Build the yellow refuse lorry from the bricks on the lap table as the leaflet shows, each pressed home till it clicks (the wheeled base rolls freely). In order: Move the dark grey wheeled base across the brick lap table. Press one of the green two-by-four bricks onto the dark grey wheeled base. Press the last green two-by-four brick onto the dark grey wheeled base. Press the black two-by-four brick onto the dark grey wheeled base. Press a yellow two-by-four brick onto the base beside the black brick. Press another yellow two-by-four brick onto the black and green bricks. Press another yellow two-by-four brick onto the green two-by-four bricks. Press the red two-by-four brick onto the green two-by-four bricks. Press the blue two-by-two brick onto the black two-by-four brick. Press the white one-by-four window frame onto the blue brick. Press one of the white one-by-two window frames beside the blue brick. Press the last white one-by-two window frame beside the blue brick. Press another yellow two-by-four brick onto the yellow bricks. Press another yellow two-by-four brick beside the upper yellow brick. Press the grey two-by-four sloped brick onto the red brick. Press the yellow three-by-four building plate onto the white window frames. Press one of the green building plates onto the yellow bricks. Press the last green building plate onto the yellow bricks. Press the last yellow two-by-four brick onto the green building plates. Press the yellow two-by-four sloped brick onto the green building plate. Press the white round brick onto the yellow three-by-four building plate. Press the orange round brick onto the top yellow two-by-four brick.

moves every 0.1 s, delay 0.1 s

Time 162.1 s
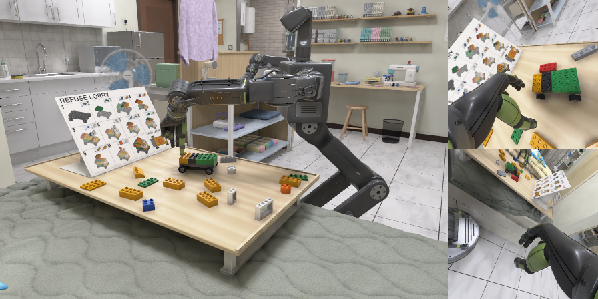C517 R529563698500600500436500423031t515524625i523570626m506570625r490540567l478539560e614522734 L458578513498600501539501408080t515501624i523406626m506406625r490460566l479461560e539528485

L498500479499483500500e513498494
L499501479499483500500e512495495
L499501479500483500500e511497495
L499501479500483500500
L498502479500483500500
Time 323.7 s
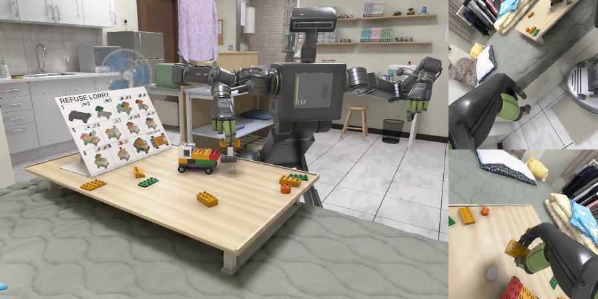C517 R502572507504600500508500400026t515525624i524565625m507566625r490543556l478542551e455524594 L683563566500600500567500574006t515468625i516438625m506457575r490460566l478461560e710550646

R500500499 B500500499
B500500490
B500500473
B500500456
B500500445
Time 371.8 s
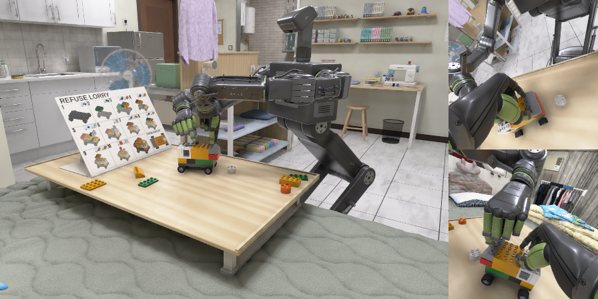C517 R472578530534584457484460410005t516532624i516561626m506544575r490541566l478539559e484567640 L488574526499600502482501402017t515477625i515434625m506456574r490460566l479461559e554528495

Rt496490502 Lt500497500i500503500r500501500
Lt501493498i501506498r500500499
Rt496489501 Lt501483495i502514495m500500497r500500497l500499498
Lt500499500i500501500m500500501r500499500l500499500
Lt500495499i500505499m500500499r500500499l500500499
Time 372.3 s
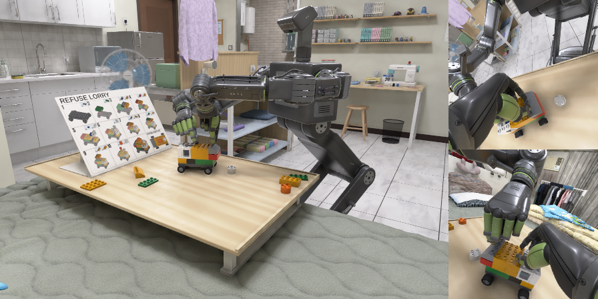C517 R472578530534584457484460410005t515532625i516561626m506544575r490541566l478539559e484567640 L488574526499600501482501402000t516464622i517445623m506456573r490460565l479461559e554528495

Lt499508503i498490503m500500502r500500502l500500501
hold
hold
hold
Rt497489501
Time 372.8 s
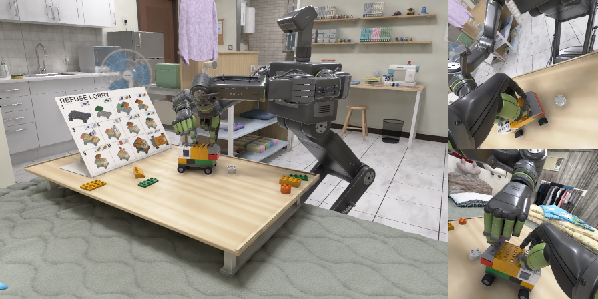C517 R472578530534584457484460410005t515532624i516561626m506544575r490541566l478539559e484567640 L488574526499600501482501402007t515469624i515438625m506456575r490460566l478461559e554528495

hold
hold
hold
L500501502499500499500
Rt498489502 L500504503498501499500
L500505502
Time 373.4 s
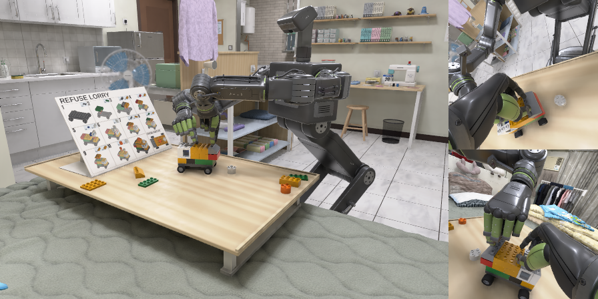C517 R472578530534584457484460410006t515532624i516561626m506544575r490541566l478539559e484567640 L488575526499600501482501402007t515469624i515438625m506456575r490460566l478461559e554528495

L500505501499500500500
L501506500
L501506500t500501500
R501505502 L501508499
L500511498t500502500i500498501
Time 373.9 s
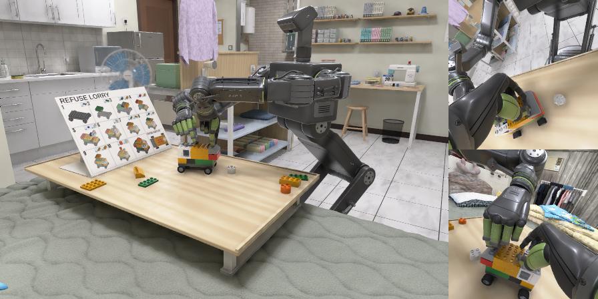C517 R472578530534584457484460410005t515532624i516561626m506544575r490541566l478539559e484567640 L488577527499600500481500402006t515468624i515438625m506456575r490460566l478461559e553529496

R500506502e500502500 L500513498e498502501
Re499500502 L501513498
L501513497t500502501
R501506501t498487502 L500514497i499497501
R501507501 L500515497t500502501
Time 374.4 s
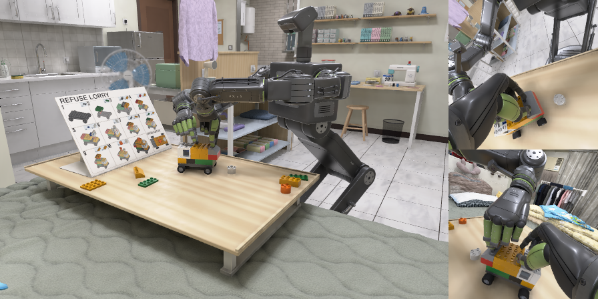C517 R472578530534584457484460410004t515533624i516561626m506544575r490541566l478539559e483566640 L488578527499600500481500402007t515469624i516439625m506456575r490460566l478461559e553528496

Li499496501
Rt499486502 L501515497497500499500t500503501
L501515497496500499500
Rt499486502 L501515497495500500500
L500515497495499500500i499495502
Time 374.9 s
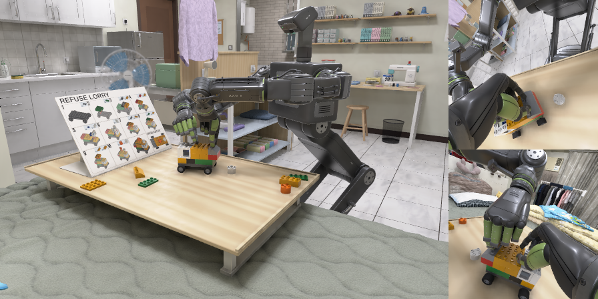C517 R472578530534584457484460410004t515533624i516561626m506544575r490541566l478539559e483567640 L488578527499600499481498402007t515469624i515439625m506456575r490460566l478461559e553528496

Rt499485502 Li499494502
hold
Li499492502
Rt500485503
Rt500484503
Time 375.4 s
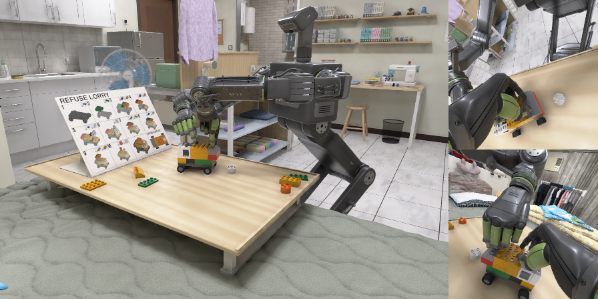C517 R472578530533584457484460410005t514533624i516561626m506544575r490541566l478539559e483567640 L488578527498600496481496402007t515470625i516439625m506456575r490460566l478461559e553527496

Lt500501500i498491503
Rt500484502
Li498490503
Lt500501499
Li498489502
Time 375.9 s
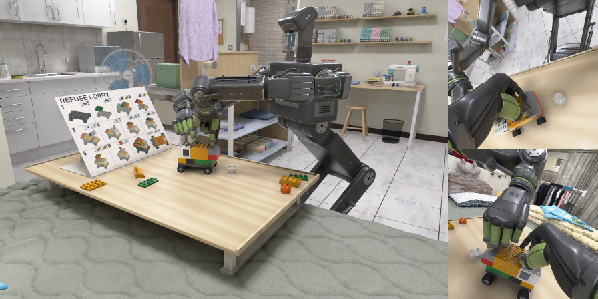C517 R472578530533584456484460410005t515532625i516561626m506544575r490541566l478539559e483566640 L488577527499600496481496402007t515470625i516439625m506456575r490460566l478461559e553527496

Lt500500499i498489502
Rt500485501 Lt500499500i498488502
hold
L500513497i498488502
Rt500485502 L500508499498500500500i498488502
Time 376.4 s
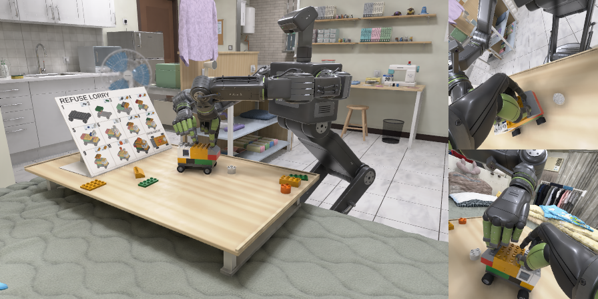C517 R472578530533584457484460410006t515532624i516561626m506544575r490541566l478539559e483566640 L488577527499600496481496402008t515470624i515439625m506456575r490460566l478461559e553527496

R501505501 L500504501499500500500i498488502
R502500502500500500500 L500501502
R502496502499500500500t499486502 L500498502
R503493503t499488502 L500494503
R503486503t500492501 L504487502500498501500
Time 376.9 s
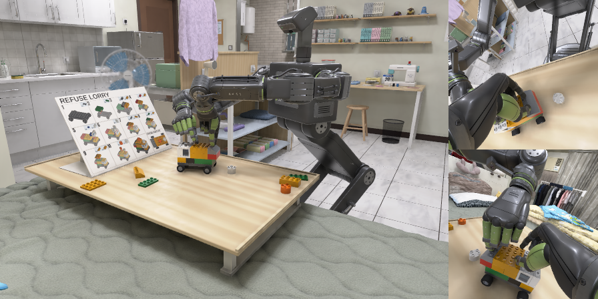C517 R471577530533584456484460410009t515528625i516561626m506544575r490541566l478539559e483566641 L488577527499600496481496402008t515468624i515435626m506456575r490460566l478461559e553527496

R502478502t500496500 L510478499500496501500t499503502i499497500
R501474501t500506499 L521475495500491500500t500501501i501505499
R501476500t501511499 L534477492500486500500i501509498e541487476
R502484500t501511499 L541483490501482500500e550491474
R502492500t500507499 L543488490501481500500i501505499e554497477
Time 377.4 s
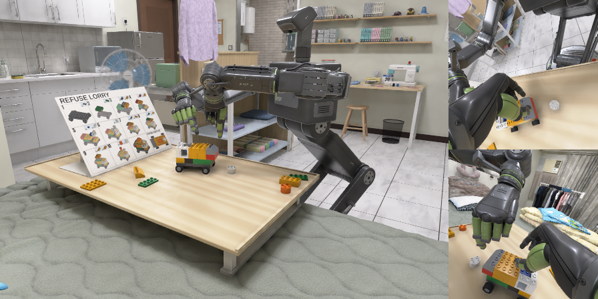C517 R472567530534583456484459410013t515525625i516561626m506544575r490541566l478539559e481562640 L497567525499600495494495400011t515470625i515432626m506456575r490460566l478461559e565522488

L543492491501481500500e553499482
L542492491501481500500i500501500e553499487
L542493491501482499500e554501491
L542493491501482500500
L542492490501481500500
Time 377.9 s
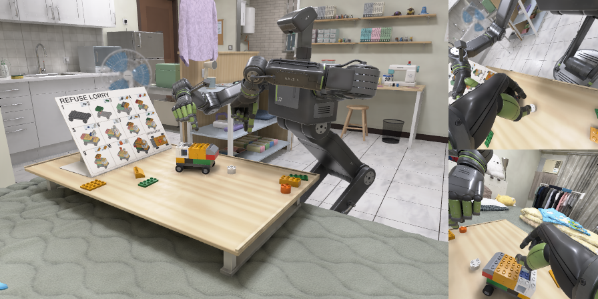C517 R472565530534583456484459410006t515532624i516561626m506544575r490541566l478539559e481561640 L520562519500600496530497405008t515469625i515437625m506456575r490460566l478461559e596521479

L542492490501481500500
L542492491501482500500
L541492491500482500500
L541492491500482499500
L542492491501481499500
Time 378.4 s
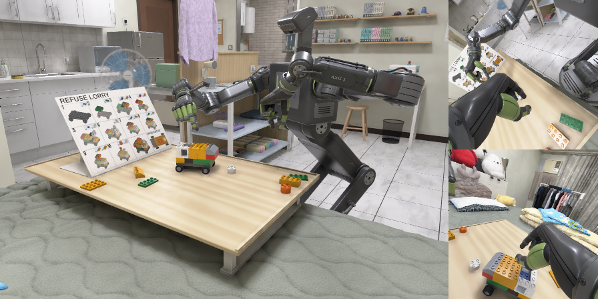C517 R472565530534583456484459410006t515532624i516561626m506544575r490541566l478539559e481561640 L543559512500600498562498421008t515469625i515437625m506456575r490460566l478461559e627527481

L542492491501481500500
L542493491500482500500
L540497491500483500500
L538501491500483500500
L531507494500486499500e529520529
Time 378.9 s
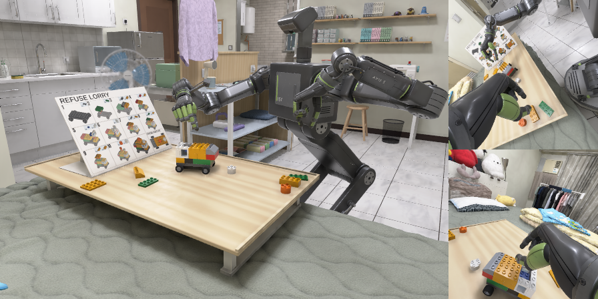C517 R472565530534583456484459410006t515532624i516561626m506544575r490541566l478539559e481561640 L566556506500600499585500448008t515469625i515437625m506456575r490460566l478461559e653538495

L521512496500491499500
L510511498500496499500
L503505500
L500500501500500500500
hold
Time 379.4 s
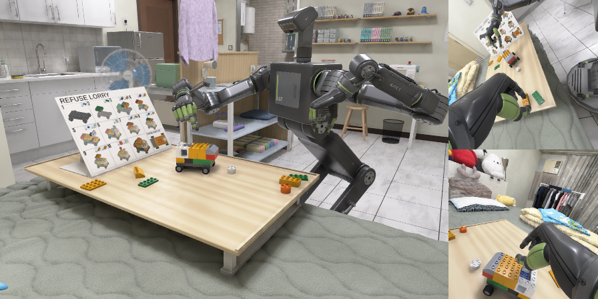C517 R472565530534583456484459410006t515532624i516561626m506544575r490541566l478539559e481561640 L576561504501600500592499462008t515469625i515437625m506456575r490460566l478461559e662544505

hold
hold
hold
L499499501
R499499501
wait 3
Rt500498500i500503500
Rt500488502i499515502
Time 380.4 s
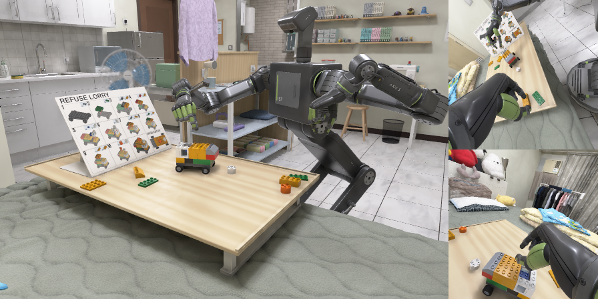C517 R472565530534583456484459410006t515532624i516561626m506544575r490541566l478539559e481561640 L576560504501600500592499462008t515469625i515437625m506456575r490460566l478461559e662544505

Rt500473502i499529502
Rt500464500i499535499
Rt500469497i500528496
Rt500481496i501515496
hold
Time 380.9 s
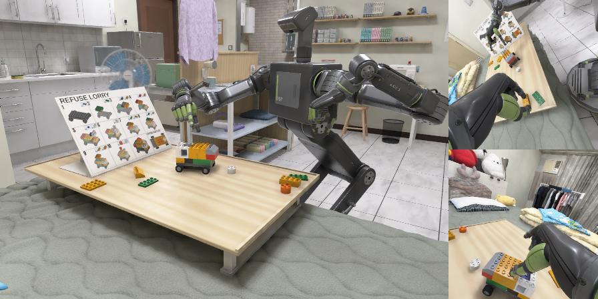C517 R472565530534583456484459410061t515496625i514600626m506544575r490541566l478539559e481561640 L576561504501600500592499462008t515469625i515437625m506456575r490460566l478461559e662544505

hold
hold
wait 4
B500499501
B500498507
R500499502 B499495516
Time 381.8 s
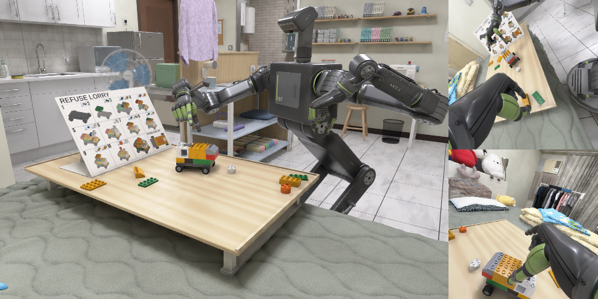C517 R472565530534583456484459410072t515487623i515606624m506544575r490541566l478539559e481561640 L576561504501600500592500462008t515469625i515437625m506456575r490460566l478461559e662544505

B499493525
B499490532
B499488540
B499485547
B498483554
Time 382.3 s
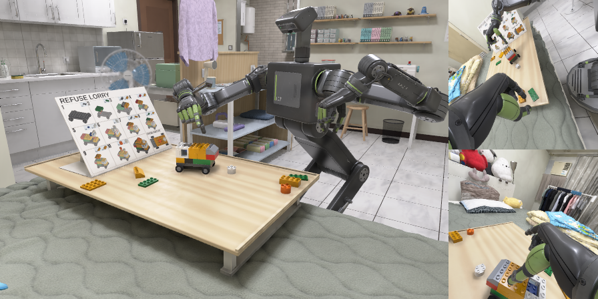C517 R479565523538583460493459409072t515487623i515606624m506544575r490541566l478539559e476561633 L585561507501600500596499472008t515469625i515437625m506456575r490460566l478461559e671544518

B498482560
B499481565
B499479570
B498477574
B498476577
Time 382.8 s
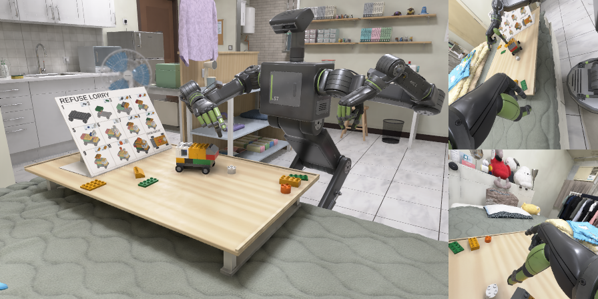C517 R498565509546583470515459410072t515487623i515606624m506544575r490541566l478539559e470561615 L605561519500600500600500495008t515469625i515437625m506456575r490460566l478461559e686544549

B498476579
B499476581
B499475582
B499475581
B498476580
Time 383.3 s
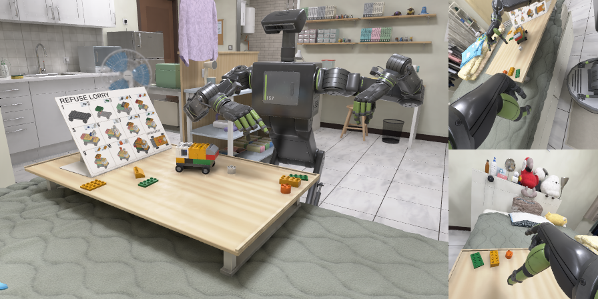C517 R527565499553583485542459419072t515487623i515606624m506544575r490541566l478539559e467561591 L626561541500600500597500525008t515469625i515437625m506456575r490460566l478461559e693544594

B498477578
B498477575
B499478570
B499480566
B499482561
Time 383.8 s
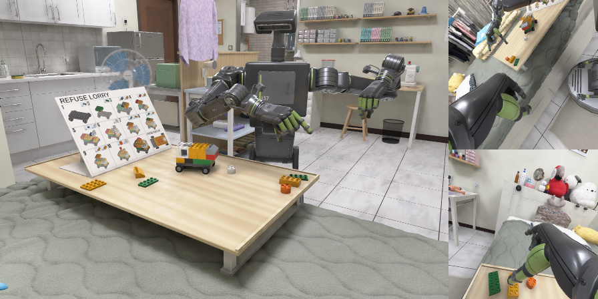C517 R556565498555583501563459434072t515487623i515606624m506544575r490541566l478539559e472561569 L638560566500600500585500552008t515469625i515437625m506456575r490460566l478461559e688544637

B498484555
B498485548
B499487541
B499490534
B499493526
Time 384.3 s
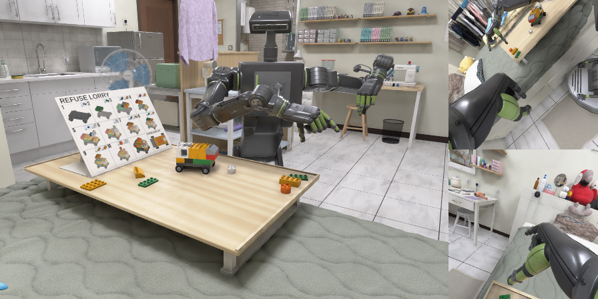C517 R575565501554583513575459448072t515487623i515606624m506544575r490541566l478539559e479561554 L642560585500600500573500569008t515469625i515437625m506456575r490460566l478461559e676544664

B500495518
B500497509
hold
hold
hold
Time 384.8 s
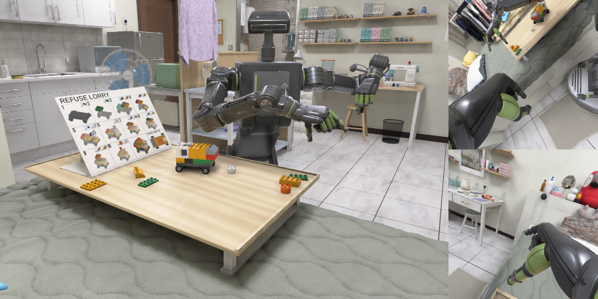C517 R581565503553583516578459453072t515487623i515606624m506544575r490541566l478539559e482561551 L643561591500600500569500573008t515469625i515437625m506456575r490460566l478461559e672544672

hold
hold
hold
hold
R490491500500502501500
R479483500499505502500t501503501i500498501
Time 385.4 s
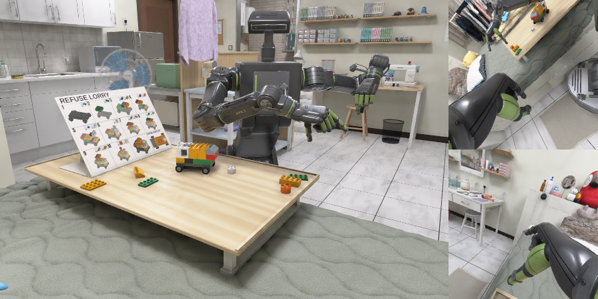C517 R580565503553583516578460452072t515487623i515606624m506544575r490541566l478539559e482561551 L643561591500600500569499573008t515469625i515437625m506456575r490460566l478461559e672544672

R464485500499509503500
R452492499500512504500t500505501i500495501
R446499499500513504500i500496501
R447502499499513504500t500505501i500495501
R447504499500514505500t500508502i500492502m500500499r500500499
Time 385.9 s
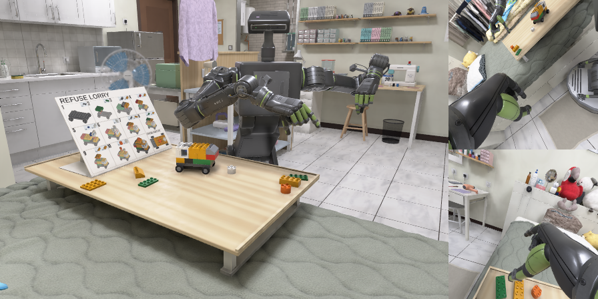C517 R557561502549587504569464438064t515493624i515600625m506544575r490541566l478539559e464558555 L642560591500600500569500573008t515469625i515437625m506456575r490460566l478461559e672544672

R448504499501513505500t500505500i500495500r500499500
R448505499501513505500t500509501i500491501m500500499r500500499e463492523
R447505498500513505500t500500499i500500499r500500501e465490524
R447505498501513505500t500500499e468491525
R447505498501513504500t500506500i500494500m500500499r500500499l501501499e471492526
